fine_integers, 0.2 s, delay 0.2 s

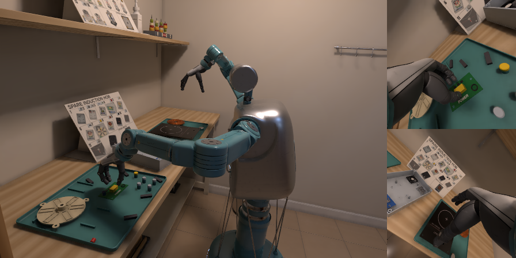R 425 -121 329, 0 0 -100, 100 0 0, 96, tips 15 -12 123, 21 106 124, 4 106 125. L 556 447 46, 0 0 -100, -100 1 0, 30, tips 15 -25 124, 24 -69 125, 6 -69 125. Base. Camera 82 1102 529, 24 -92 -32, -96 -27 6
42473,-12100,32945,-22212,-22212,-10,9600,1503,-1200,12308,2122,10561,12426,404,10631,12533,55588,44718,4578,22130,-22297,85,2954,1528,-2463,12403,2387,-6935,12525,617,-6900,12496,0,0,0

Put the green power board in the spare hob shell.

42459,-12099,32957,-22213,-22214,-11,9600,1500,-1198,12309,2123,10560,12426,403,10630,12534,55579,44678,4415,22138,-22297,61,2984,1541,-2430,12408,2388,-6929,12543,615,-6835,12434,4,21,-1
